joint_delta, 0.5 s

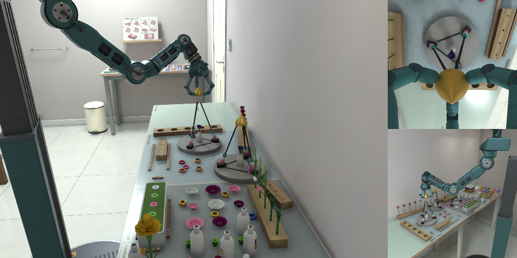R joints -13 41 79 -32 -94 -133, 611 61 264, -1 0 -100, -71 70 1, 42, tips 0 -30 136, 25 15 136, -25 14 136. Torso joints 800. Base. Camera 115 -1187 620, 33 87 -36, 93 -36 -3

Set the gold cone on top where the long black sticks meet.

R487505483493508520502t500500500i501500500m499500499
